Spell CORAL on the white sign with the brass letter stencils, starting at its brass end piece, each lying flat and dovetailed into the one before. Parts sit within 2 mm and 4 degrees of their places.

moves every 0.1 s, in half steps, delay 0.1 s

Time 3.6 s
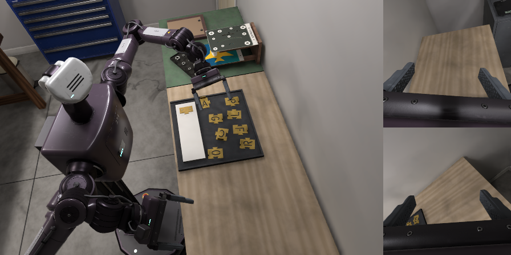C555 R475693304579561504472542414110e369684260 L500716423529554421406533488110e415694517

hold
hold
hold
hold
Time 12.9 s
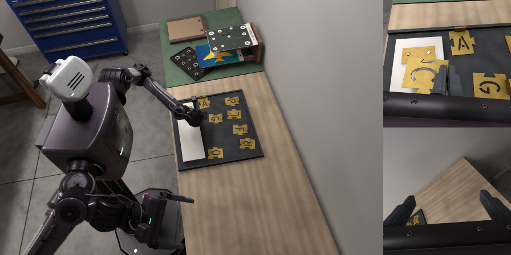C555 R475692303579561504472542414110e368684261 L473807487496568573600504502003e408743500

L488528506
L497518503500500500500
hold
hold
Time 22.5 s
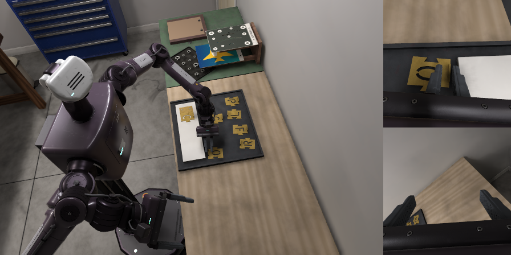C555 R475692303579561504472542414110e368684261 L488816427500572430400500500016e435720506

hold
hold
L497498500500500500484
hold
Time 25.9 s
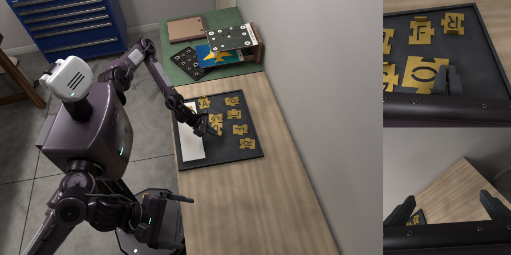C555 R475692303579561504472542414110e368684261 L499806448569572495491502400003e419715513

L487498535503444500500e517528485
L482498535503444500500
L478498534502444501500
L476498532502444501500
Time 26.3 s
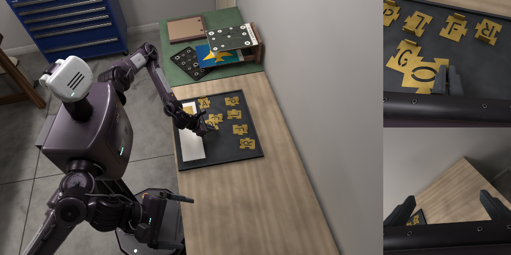C555 R475692303579561504472542414110e368684261 L496806456565572525534503406003e422721511

L475498534503444500500
L471498533503444500500
L468498530502444501500
L465498531502442501500
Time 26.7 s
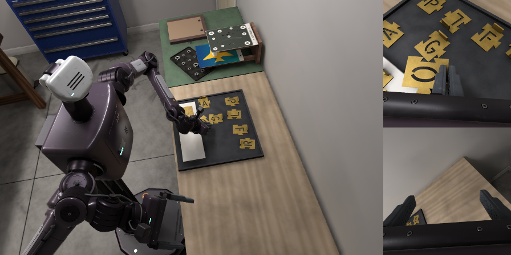C555 R475692303579561504472542414110e368684261 L490805463548572550570503429003e420731506

L463498529502442501500
L462498528502444501500
L457500527502444501500
L454500525502444501500e501524480
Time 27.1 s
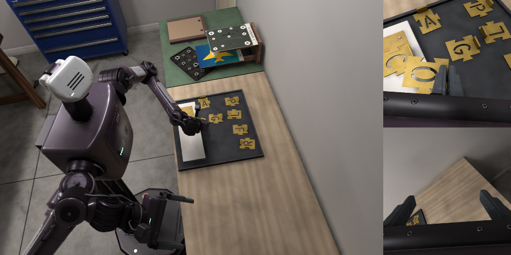C555 R475692303579561504472542414110e368684261 L482806469521572566594504466003e417740501

L454504522502446501500e502520481
L462508518502454501500e494522482
L469514513500464500500e472532474
L473518511500472500500e450542467
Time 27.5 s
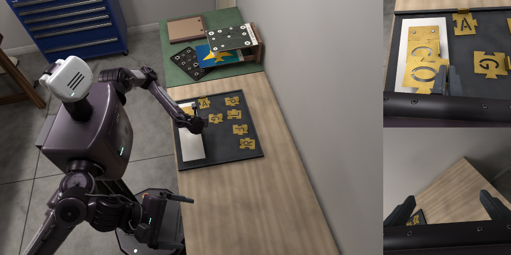C555 R475693303579561504472542414110e368684261 L474807474494572569600505503003e416745497

L481526510502484501500e463532472
L491526505
L499514502
hold
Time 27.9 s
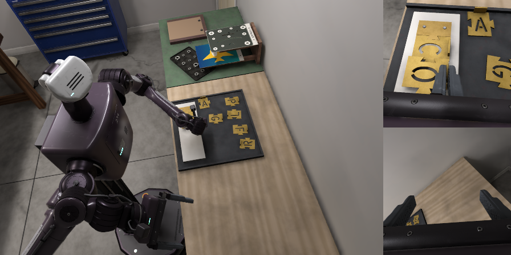C555 R475692303580561504472542414110e368684261 L470813475487572569599505514003e409751491

hold
hold
L499502502
L500506500
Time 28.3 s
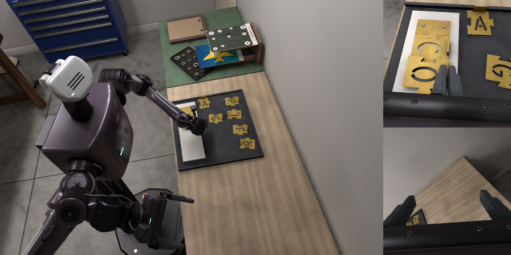C555 R475692303579561504472542414110e368684261 L471813475487572568599505513003e409751491

L498504499
L497502500
L496504499497500497500
L496504499497500495500
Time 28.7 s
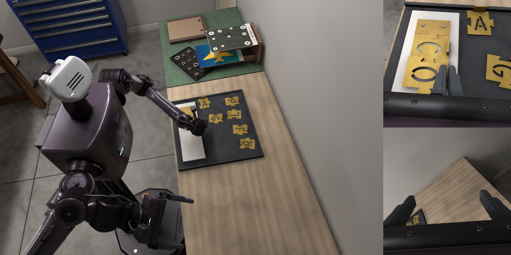C555 R475693303579561504472542414110e368684261 L471814475487571569599505514003e410751491

L496504499498502493500
L496504499499500494500
hold
hold
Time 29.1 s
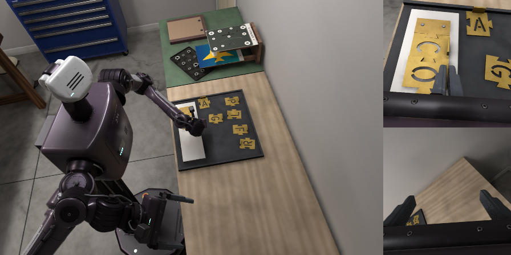C555 R475693303579561504472542414110e368684261 L471814475490571570599500513003e410750493

L498504499496500499500
hold
hold
hold
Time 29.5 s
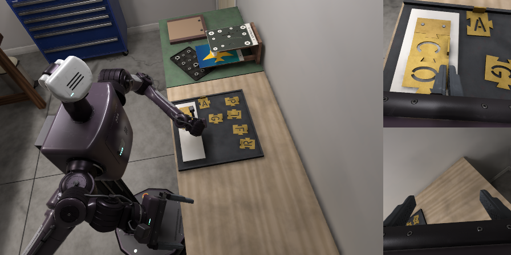C555 R475692303579561504472542414110e368684261 L471814475490571569599500514003e409750492

L498500499496500505500
L498496499495500509500
L498494499496500507500
L498494499
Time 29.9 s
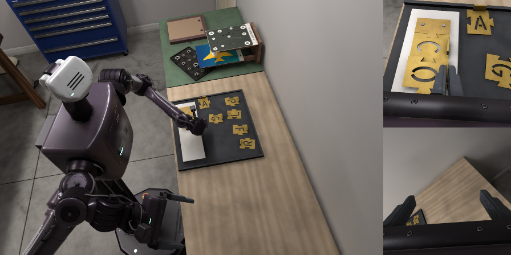C555 R475693303579561504472542414110e368684261 L471813475487572568599505514003e409751491

hold
hold
hold
hold
hold
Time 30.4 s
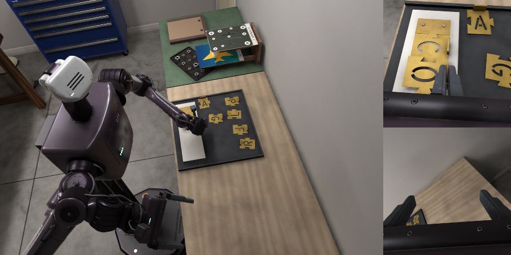C555 R475692303579561504472542414110e368684261 L471813475487572568599505514003e409752491

hold
L500500500
L500504500
L499504502
L497504500
L496502502
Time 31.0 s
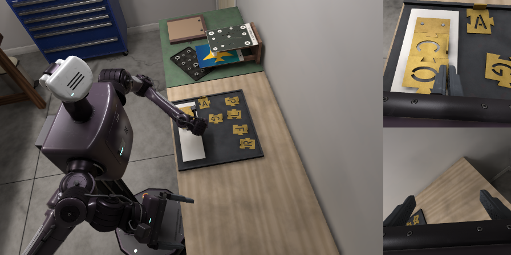C555 R475692303579561504472542414110e368684261 L471814475487572568599505514003e409752491

L494500501
L494500501500500497500
L496500502501500496500
L496502502501500493500
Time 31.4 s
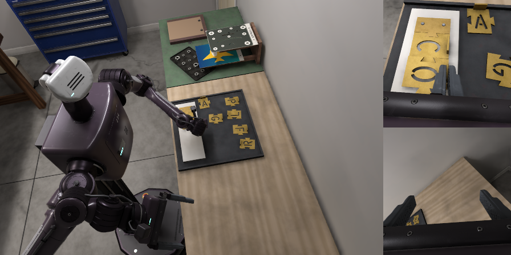C555 R475693303579561504472542414110e368684261 L471814475487572568599505513003e409752491

L496500502501500493500
L497500500
hold
L500500500
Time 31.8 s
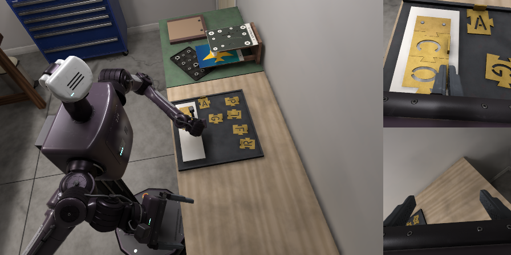C555 R475692303579561504472542414110e368684261 L471814475491572569599500513003e409751492

hold
hold
L499498502
hold
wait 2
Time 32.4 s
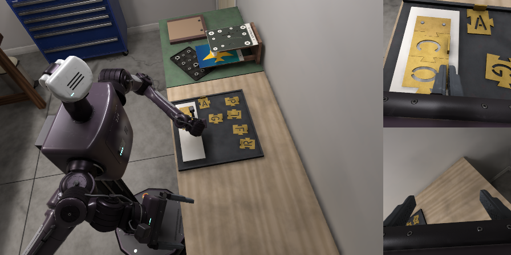C555 R475693303579561504472542414110e368684261 L471814475490572569599501513003e409751492

L497500500500500500512
hold
hold
hold
hold
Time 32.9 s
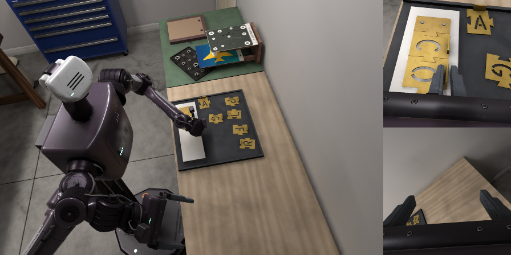C555 R475692303579561504472542414110e368684261 L471814475490572569599500513015e409751492

hold
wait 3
L506472499
L519448495501502498500
L552458483501504498500
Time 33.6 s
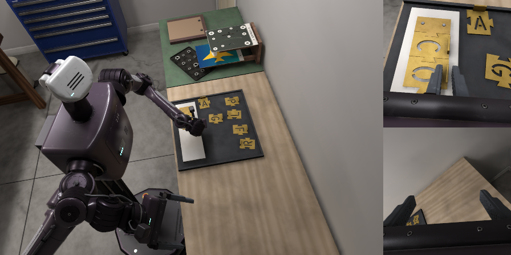C555 R475692303579561504472542414110e368684261 L471812475490572569599501513015e409750492

L584482473502506501500
L597494466502508501500
L599498464503508500500
L596500462504508498500
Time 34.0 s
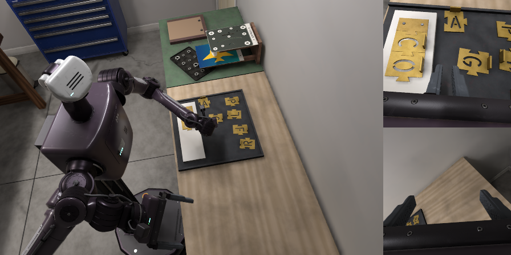C555 R475692303579561504472542414110e368684261 L487806469493571570600501509015e421753485

L594500458504510498500
L589500454503512500500
L587500447503512500500
L582500438504514498500
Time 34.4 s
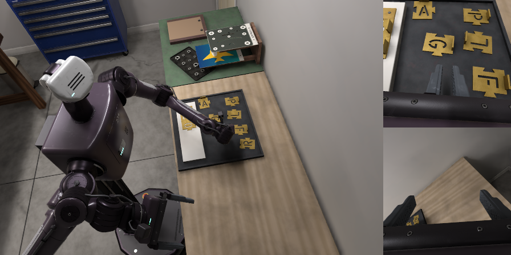C555 R475692303579561504472542414110e367684261 L509807459498569573600501502015e437754472

L573502430504516498500
L553504422504516498500
L533508421504516498500
L520516450504510498500
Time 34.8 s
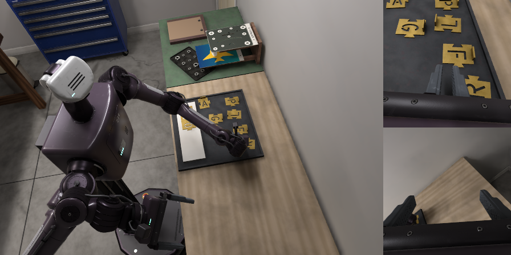C555 R475693303579561504472542414110e367684261 L525808444506566575600501491015e451749456

L514522483501504498500
L507516501498502499500
hold
hold
